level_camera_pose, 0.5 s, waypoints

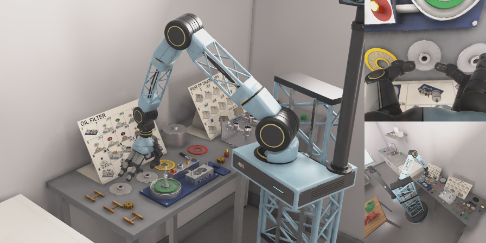R -153 1167 2048, 0 100 0, -73 0 -68, 43, tips 0 -35 158, 30 125 157, 0 32 160, -30 122 159. Base. Camera 1209, 0 41 91, 100 -1 0
R462792762500600500427500432043t500500500i500500500m500500500r500500500 B500500500

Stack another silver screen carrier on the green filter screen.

R462800762500600500427499432044m500501500r500504496 B501500500
